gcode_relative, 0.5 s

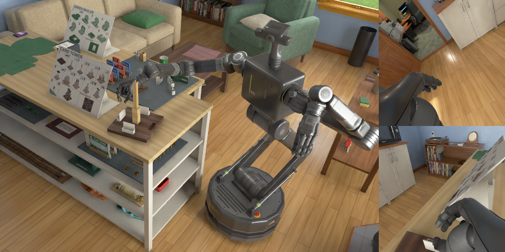R 674 -416 139, 50 34 -80, 58 -82 2, 16, tips 14 32 124, 24 62 125, 7 62 125, -10 40 66, -22 39 60. L 277 429 293, 0 0 -100, -86 -50 0, 96, tips 15 12 123, 21 -106 124, 4 -106 125, -13 -107 122, -28 -104 102. Base. Camera 1300 1059 1183, -47 -64 -60, -83 55 7

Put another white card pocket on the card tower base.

T1 G91 G1 X0.4 Y0.6 Z0.0 A-0.1 B0.1 C0.0 S15.6
T2 G91 G1 X0.3 Y0.6 Z-0.3 A-0.1 B0.1 C0.0 S96.0
M100 (base) -56.3 -49.1 -1.0
